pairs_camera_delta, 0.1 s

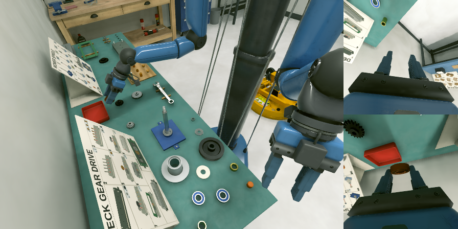R -302 -80 792, -55 72 43, 39 67 -63, 46. L 220 142 332, -17 92 36, 88 30 -35, 44. Base. Camera 673, -7 -66 -75

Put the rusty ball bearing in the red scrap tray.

R: position x=-46 y=+1 z=+39 rotation rx=-0.2 ry=+3.2 rz=+7.5 grip=-10 | base forward=+0 left=+0 turn_left=+0.0
